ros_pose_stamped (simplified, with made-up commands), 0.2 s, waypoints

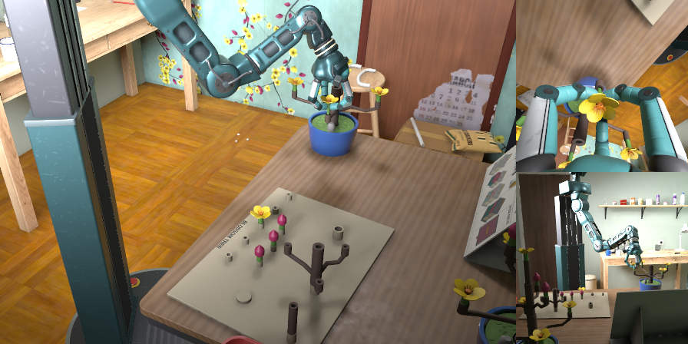R 538 103 186, 0 0 -100, -86 50 0, 8, tips 0 -15 136, 8 5 136, -10 6 136. Base. Camera 248 -1156 824, 7 83 -55, 100 -8 0
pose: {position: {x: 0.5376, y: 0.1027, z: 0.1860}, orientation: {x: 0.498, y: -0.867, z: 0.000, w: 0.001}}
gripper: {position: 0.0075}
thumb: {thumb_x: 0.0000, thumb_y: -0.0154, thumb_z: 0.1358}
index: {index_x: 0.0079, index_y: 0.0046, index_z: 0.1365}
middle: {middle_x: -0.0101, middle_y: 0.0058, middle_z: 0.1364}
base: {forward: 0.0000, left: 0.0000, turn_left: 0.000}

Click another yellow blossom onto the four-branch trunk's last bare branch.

pose: {position: {x: 0.5376, y: 0.1027, z: 0.1809}, orientation: {x: 0.497, y: -0.868, z: 0.000, w: -0.003}}
gripper: {position: 0.0000}
thumb: {thumb_x: 0.0000, thumb_y: -0.0096, thumb_z: 0.1326}
index: {index_x: -0.0021, index_y: 0.0005, index_z: 0.1293}
middle: {middle_x: 0.0000, middle_y: 0.0018, middle_z: 0.1291}
